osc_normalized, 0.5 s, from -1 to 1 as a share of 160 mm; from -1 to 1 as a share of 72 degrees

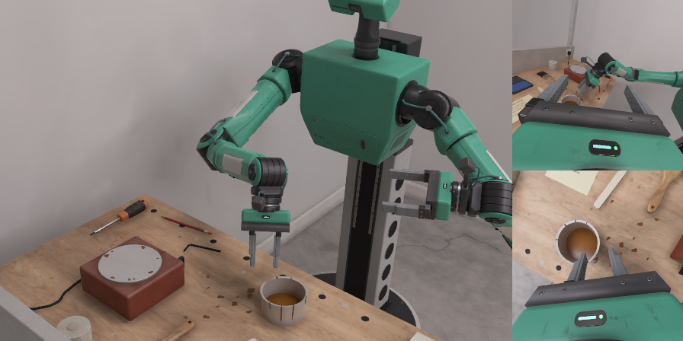R 697 147 993, 36 27 -89, 59 -81 0, 42. L 565 375 1215, 37 -93 -7, -92 -37 13, 110. Camera 1622 854 1854, -69 -55 -47, -63 77 2

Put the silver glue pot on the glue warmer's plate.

[0.012, 0.021, -0.024, -0.007, 0.004, -0.002, 0.24, -0.001, -0.002, 0.001, 0.000, 0.000, 0.000, -1.00]
